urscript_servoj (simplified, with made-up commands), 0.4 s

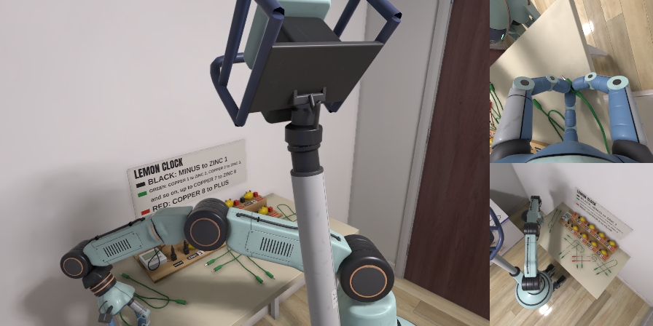R joints -46 60 45 -1 99 14, 337 420 23, -44 -30 -85, 70 48 -53, 7, tips 0 -11 129, 11 4 132, -11 4 132. Torso joints 195. Base. Camera -300 563 697, 72 -60 -34, -65 -76 -4
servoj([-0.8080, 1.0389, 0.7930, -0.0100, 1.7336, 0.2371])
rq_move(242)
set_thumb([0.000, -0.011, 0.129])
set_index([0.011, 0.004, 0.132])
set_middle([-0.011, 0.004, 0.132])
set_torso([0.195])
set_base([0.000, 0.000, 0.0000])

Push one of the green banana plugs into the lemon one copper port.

servoj([-0.7786, 0.7813, 1.0243, -0.0013, 1.6773, 0.1709])
rq_move(255)
set_thumb([0.000, -0.011, 0.130])
set_index([-0.003, 0.000, 0.121])
set_middle([0.002, 0.001, 0.122])
